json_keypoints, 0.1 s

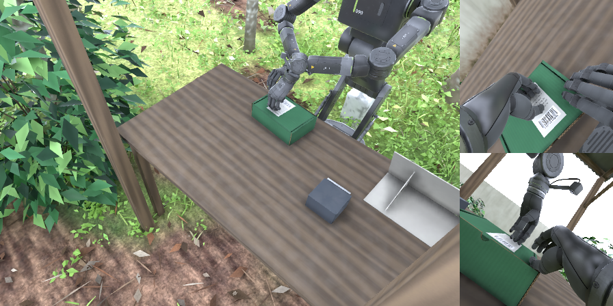R 470 -143 900, 79 17 -59, 57 13 81, 17, tips 15 34 123, 21 66 125, 4 65 125, -13 66 121, -28 68 109. L 524 -80 904, -27 2 -96, -90 35 26, 28, tips 15 -32 125, 21 -75 127, 2 -75 127, -14 -72 124, -27 -64 109. Base. Camera 1454 580 1898, -44 -46 -77, -72 69 -1
{"right": {"points": [374.8, -162.7, 970.2, 459.1, -145.1, 884.6, 480.3, -140.4, 914.4], "thumb": [14.6, 33.7, 122.9], "index": [21.5, 65.7, 125.1], "middle": [4.1, 65.3, 125.0], "ring": [-12.8, 66.1, 121.5], "little": [-27.7, 67.8, 109.3]}, "left": {"points": [555.6, -82.0, 1019.2, 502.3, -71.5, 909.6, 545.2, -88.0, 897.5], "thumb": [15.3, -32.2, 124.6], "index": [21.3, -74.7, 127.3], "middle": [2.5, -74.8, 126.6], "ring": [-13.5, -72.0, 124.3], "little": [-27.2, -64.5, 109.3]}, "base": [0.0, 0.0, 0.000]}

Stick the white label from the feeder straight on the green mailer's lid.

{"right": {"points": [375.3, -163.8, 954.5, 446.6, -148.7, 851.8, 491.6, -138.6, 913.2], "thumb": [17.6, -6.2, 123.9], "index": [21.5, 65.8, 125.1], "middle": [4.1, 64.6, 124.7], "little": [-27.8, 67.5, 109.3]}, "left": {"points": [525.2, -83.9, 1000.7, 463.2, -71.4, 895.0, 513.1, -91.3, 878.3], "index": [22.8, -76.0, 128.3], "middle": [4.5, -89.7, 131.5], "ring": [-12.5, -64.4, 122.8], "little": [-27.2, -65.0, 109.3]}}
